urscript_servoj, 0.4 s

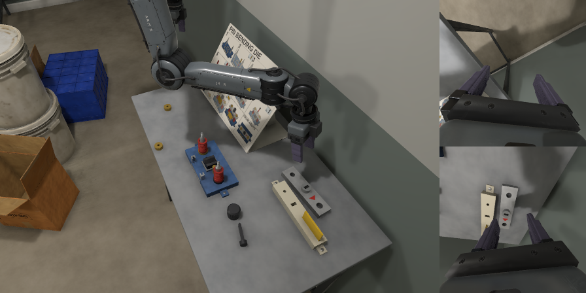R joints 3 8 29 90 3 -84 21, 427 -527 145, 13 -18 -97, 80 60 0, 59. L joints -50 9 -7 134 -4 -84 -13, 151 220 153, 0 0 -100, 48 88 0, 94. Torso joints 668. Base. Camera 62 -1013 818, 14 63 -76, 97 -22 -1
servoj([0.0570, 0.1318, 0.5147, 1.5663, 0.0462, -1.4732, 0.3618]) # right
rq_move(95) # right
servoj([-0.8716, 0.1649, -0.1278, 2.3455, -0.0622, -1.4632, -0.2270]) # left
rq_move(0) # left
set_torso([0.668])
set_base([0.000, 0.000, 0.0000])

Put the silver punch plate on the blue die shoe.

servoj([0.2688, 0.2226, 0.6242, 1.1266, 0.1014, -1.4118, 0.4238]) # right
